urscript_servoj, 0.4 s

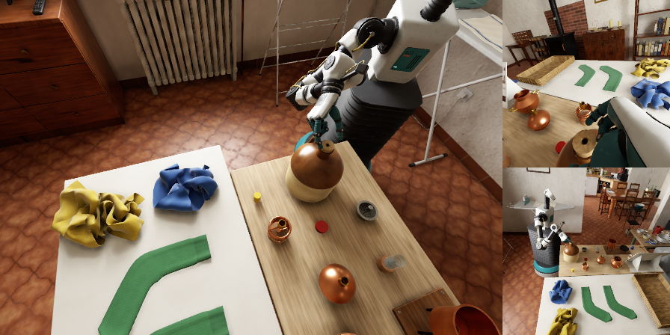R joints 35 38 134 25 -98 90, 543 -319 255, 58 44 -68, 61 -79 1, 42, tips 15 8 124, 15 85 126, 6 44 67, -10 40 58, -22 40 54. Torso joints 199. Base. Camera 1016 -521 794, -53 -3 -85, -14 99 5
servoj([0.6170, 0.6645, 2.3404, 0.4357, -1.7078, 1.5634])
rq_move(143)
set_thumb([0.015, 0.008, 0.124])
set_index([0.015, 0.085, 0.126])
set_middle([0.006, 0.044, 0.067])
set_ring([-0.010, 0.040, 0.058])
set_little([-0.022, 0.040, 0.054])
set_torso([0.199])
set_base([0.000, 0.000, 0.0000])

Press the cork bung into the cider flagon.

servoj([0.6265, 0.5193, 2.4269, 0.3214, -1.8386, 1.5003])
rq_move(137)
set_thumb([0.015, 0.006, 0.124])
set_index([0.015, 0.087, 0.126])
set_middle([0.006, 0.044, 0.074])
set_ring([-0.010, 0.040, 0.063])
set_little([-0.021, 0.040, 0.058])
